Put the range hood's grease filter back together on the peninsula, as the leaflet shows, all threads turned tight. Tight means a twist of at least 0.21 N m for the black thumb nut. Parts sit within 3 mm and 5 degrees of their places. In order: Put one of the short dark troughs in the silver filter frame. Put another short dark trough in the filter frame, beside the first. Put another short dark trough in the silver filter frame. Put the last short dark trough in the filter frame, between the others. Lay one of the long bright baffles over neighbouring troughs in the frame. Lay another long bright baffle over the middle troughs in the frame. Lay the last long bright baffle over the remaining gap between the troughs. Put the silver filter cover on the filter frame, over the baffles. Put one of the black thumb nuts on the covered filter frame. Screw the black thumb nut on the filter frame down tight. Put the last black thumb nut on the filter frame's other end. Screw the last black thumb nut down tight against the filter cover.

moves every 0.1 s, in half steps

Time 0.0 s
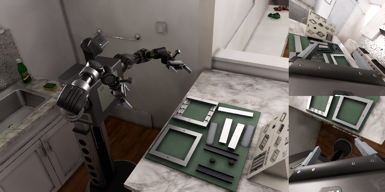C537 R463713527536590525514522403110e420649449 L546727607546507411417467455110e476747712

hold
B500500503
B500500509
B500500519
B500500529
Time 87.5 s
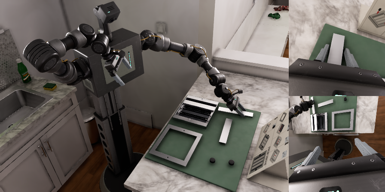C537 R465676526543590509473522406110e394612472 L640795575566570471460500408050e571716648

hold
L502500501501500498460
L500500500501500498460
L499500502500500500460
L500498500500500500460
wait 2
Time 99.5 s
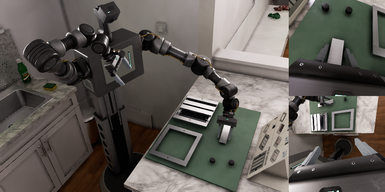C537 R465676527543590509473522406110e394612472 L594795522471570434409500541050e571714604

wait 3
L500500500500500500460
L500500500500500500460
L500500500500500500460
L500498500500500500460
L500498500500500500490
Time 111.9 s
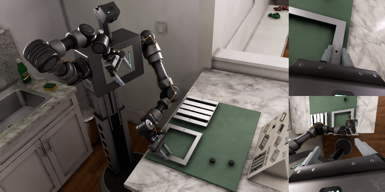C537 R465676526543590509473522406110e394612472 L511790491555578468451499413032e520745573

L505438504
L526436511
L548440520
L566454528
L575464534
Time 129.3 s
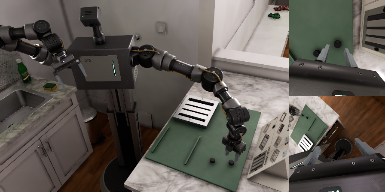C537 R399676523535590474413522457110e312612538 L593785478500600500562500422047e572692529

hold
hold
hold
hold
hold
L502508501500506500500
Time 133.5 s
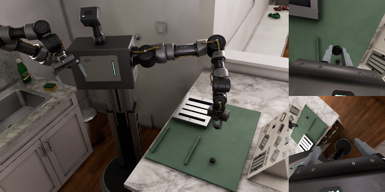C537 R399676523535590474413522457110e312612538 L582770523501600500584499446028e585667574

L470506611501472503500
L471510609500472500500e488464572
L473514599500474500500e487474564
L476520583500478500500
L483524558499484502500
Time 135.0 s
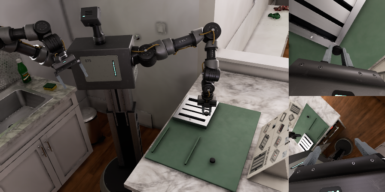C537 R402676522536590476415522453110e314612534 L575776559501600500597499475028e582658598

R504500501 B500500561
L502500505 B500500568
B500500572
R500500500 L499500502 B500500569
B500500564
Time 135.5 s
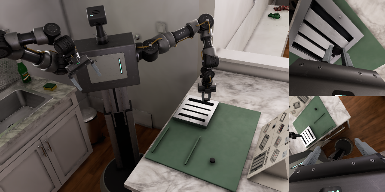C537 R422676518541590485428522434110e333612508 L580776596500600500600500499028e578658635

B500500554
B500500540
L499500497 B500500523
hold
R496500499 L499498496
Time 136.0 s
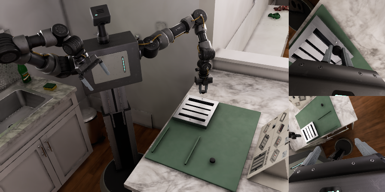C537 R433676518542590490437522425110e346612497 L579776616500600500599500512028e572658654

hold
hold
hold
hold
hold
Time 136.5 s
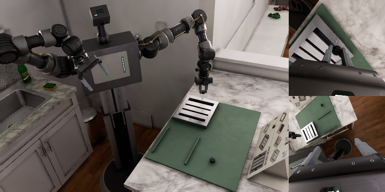C537 R432676518543590490437522425110e345612497 L579776615501600500599499511028e572658653

hold
hold
hold
hold
hold
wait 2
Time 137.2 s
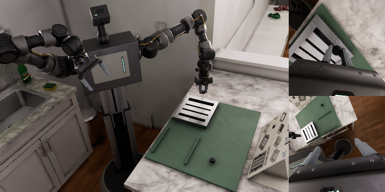C537 R432676518543590490437522425110e345612497 L579776615500600500599500511028e572658653

hold
L497508501
L497516503
L496528505
L497534503
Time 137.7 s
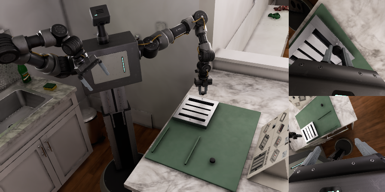C537 R432676518543590490437522425110e345612497 L579780616500600500599500512028e573660652

L497532501
L500522500
L500514500
L498510499
L497508501
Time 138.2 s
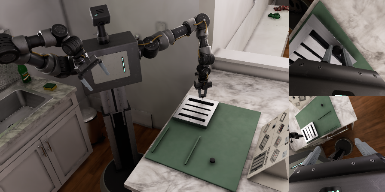C537 R432676518543590490437522425110e345612497 L579785616500600500599500511028e576663649

L499508502
L500510500
L500510500
L500506500
hold
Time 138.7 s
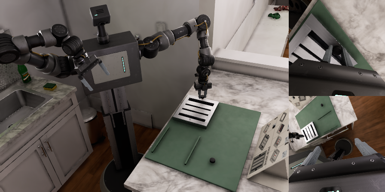C537 R432676518542590490437522425110e345612497 L579787616500600500599500511028e577664648

hold
L500502500
L500504500
L500506500
L500504500500508500500
L500504500499544502500
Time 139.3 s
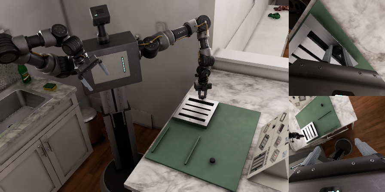C537 R432676518543590490437522425110e345612497 L579788616500600500600500507028e577665648

L500502500500584500500e501502498
L500502500500606500500
L500502500500612500500
L500502500500612500500
L500502500500612500500
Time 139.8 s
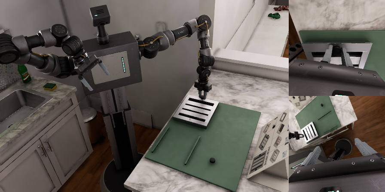C537 R432676518543590490437522425110e345612497 L579788616500600500566500425028e578664646

L500502500500612500500e505498493
L498502499500614500500
L498502499500612500500
L497502501500612500500e502498494
L497502501500612500500
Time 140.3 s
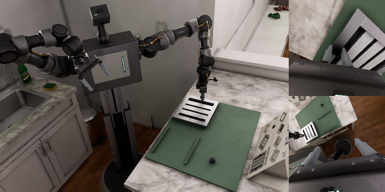C537 R432676518542590490437522425110e345611497 L579788615500600500475500403028e579663644

L497502501500612500500
L497502501500610500500e501502496
L499502502500612500500
L499502502500612500500
L499502502500612500500
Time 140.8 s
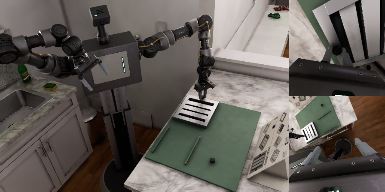C537 R432676518543590490437522425110e345612497 L579788615500600500406500467028e579662643

L499502502501612498500
L499502502501610498500e501502496
L499502502500612500500
L499502502500612500500
L499502502501612498500
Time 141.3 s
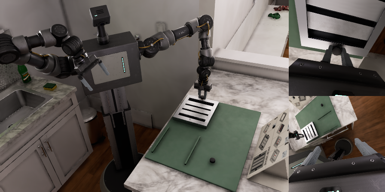C537 R432676518543590490437522425110e345612497 L578788615500600500419500559028e580662642

L501502503500606500500
L501502503500568500500
L501502503500528500500
hold
hold
L501502503500500500510
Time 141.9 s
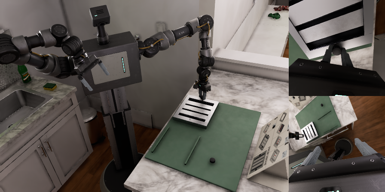C537 R432676518543590490437522425110e345612497 L578788615500600500449500586028e580661641

L501502503500500500509
hold
hold
L498500499500492500500
L498498499501454498500e497506509
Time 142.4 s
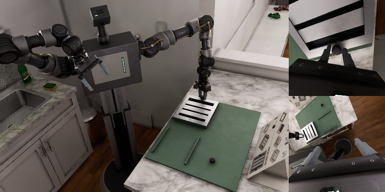C537 R432676518542590490437522425110e345612497 L579789616500600500448500585037e580661640

L498498499501412498500
L500500500498388499500
L499502502500382500500
L500500500500382500500
L501498498500380500500e497504509
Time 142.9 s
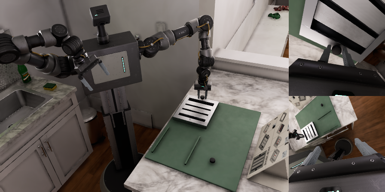C537 R432676518542590490437522425110e345612497 L578789616500600500401500513037e580662642

L500498500500382500500
L500500500500384500500
L500500500500382500500
L500500500500380500500e497504508
L500500500500382500500
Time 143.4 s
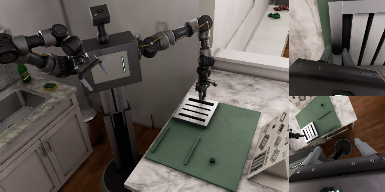C537 R432676518543590490437522425110e345612497 L579788616500600500438500422037e579663644

L500500500500382500500
L500500500500382500500
L500500500500382500500e494508511
L500500500500382500500
L498500499500382500500
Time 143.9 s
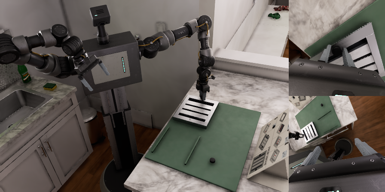C537 R432676518542590490437522425110e345612497 L579789616500600500536500407037e578664646

L499498502500382500500
L500500500500382500500
L500500500500382500500e497504508
L500500500500382500500
L500500500500382500500
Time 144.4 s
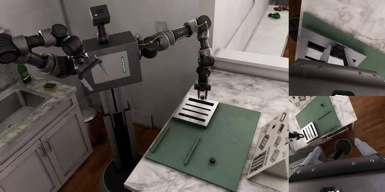C537 R432676518543590490437522425110e345612497 L579789616500600500598500483037e577665647

L499500502500384500500e494510511
L498500499500382500500
L500498500500382500500
L500498500499382502500
L500500500499382502500
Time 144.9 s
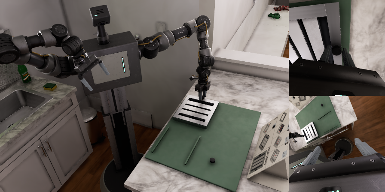C537 R432676518543590490437522425110e345612497 L579788616500600500567500575037e576666649

L500500500500380500500e497506508
L500500500500390500500
L500500500500428500500
L500502500500472500500
hold
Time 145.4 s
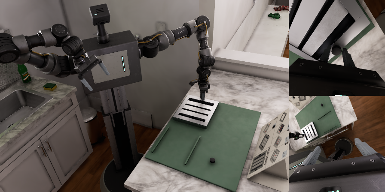C537 R432676518542590490437522425110e345611497 L579789616500600500499500600037e576667650

L500498500500500500500
hold
L500500500500500500463
L500500500
hold
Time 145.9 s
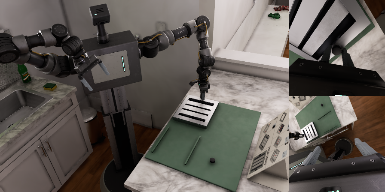C537 R432676518543590490437522425110e345611497 L579789616500600500499500600029e576667650

hold
hold
hold
L499500502500524500500
L499500502500568500500e501498498
L499500502500602500500
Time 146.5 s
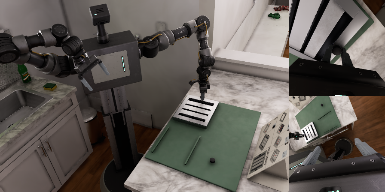C537 R432676518543590490437522425110e345611497 L579789616500600500519500598029e576666649

L499500502500616500500
L499500502500618500500e501498496
L499500502500618500500
L499500502500618500500
L499500502500616500500
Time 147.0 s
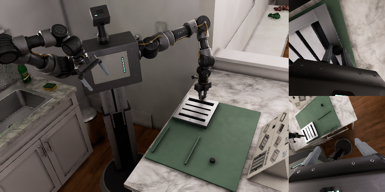C537 R432676518543590490437522425110e345612497 L579789615500600500594500535029e577665648

L499500502500616500500
L499500502500616500500e501500498
L499500502500616500500
L499500502500618500500
L499500502500618500500
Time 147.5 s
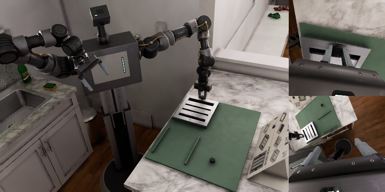C537 R432676518543590490437522425110e345612497 L579789615500600500579500439029e578664646

L499500502500620500500
L499500502500618500500e501498496
L499500502500618500500
L499500502500616500500
L500500500500618500500
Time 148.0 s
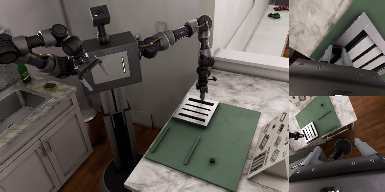C537 R432676518543590490437522425110e345612497 L579789616500600500489500401029e579663644

L500500500500618500500e501500496
L500500500500618500500
L500500500500618500500
L500500500500618500500
L500500500500618500500
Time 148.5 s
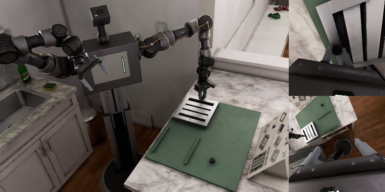C537 R432676518543590490437522425110e345612497 L579789616500600500409500458029e579663643

L500500500500616500500e501500498
L500500500500618500500
L500500500500618500500
L500500500500618500500
L500500500500616500500
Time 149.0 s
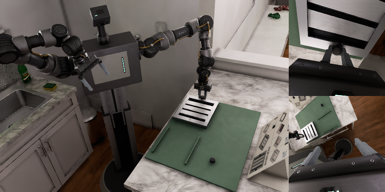C537 R432676518543590490437522425110e345612497 L579789616500600500417500556029e580662641

L500500500500592500500e500502500
L500500500500550500500
hold
hold
hold
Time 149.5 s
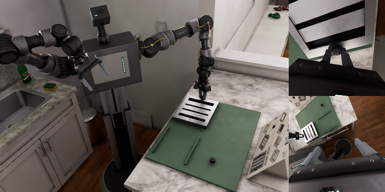C537 R432676518543590490437522425110e345612497 L579789616500600500447500585029e580662641

L500500500500500500510
L500500500500500500508
hold
hold
L498498499500492500500
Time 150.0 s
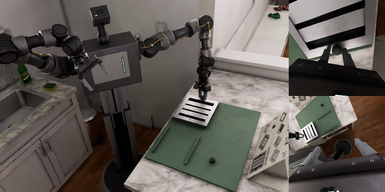C537 R432676518543590490437522425110e345612497 L579789616500600500447500585037e580662641

L498498499500454500500
L500500500500412500500
L500500500500388500500
L500500500500384500500
L499500502500384500500e497504509
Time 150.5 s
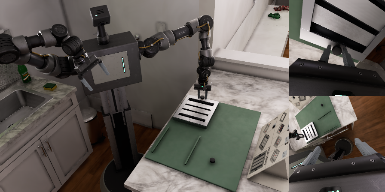C537 R432676518543590490437522425110e345612497 L579789616500600500402500521037e580662642

L499500502500380500500
L500498500500380500500
L500498500500382500500
L500500500500382500500e497504508
L498500499500384500500
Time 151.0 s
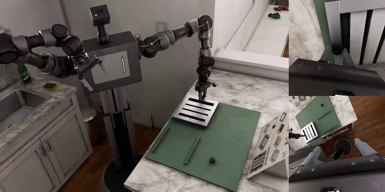C537 R432676518543590490437522425110e345612497 L579789616500600500432500426037e579663643

L500500500500384500500
L500500500500384500500
L500500500500382500500e497504508
L500498500500382500500
L500498500500380500500
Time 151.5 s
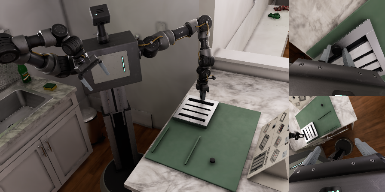C537 R432676518543590490437522425110e345611497 L579789616500600500527500404037e578663645

L500500500500382500500e494508511
L500500500500382500500
L500500500500382500500
L500498500500382500500
L498500499500384500500
